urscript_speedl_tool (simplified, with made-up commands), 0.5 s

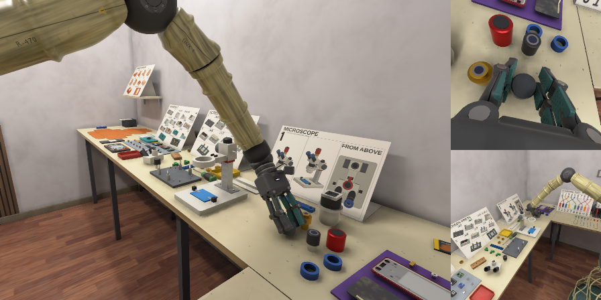R 185 352 579, 36 71 -60, -86 0 -52, 40. Base. Camera 393, 0 25 97, 100 -2 0

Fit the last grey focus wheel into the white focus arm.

speedl(in_tool([0.005, -0.015, -0.184, -0.09, -1.05, -0.18]), a=5)
rq_move(190)
set_base([0.000, 0.000, 0.000])
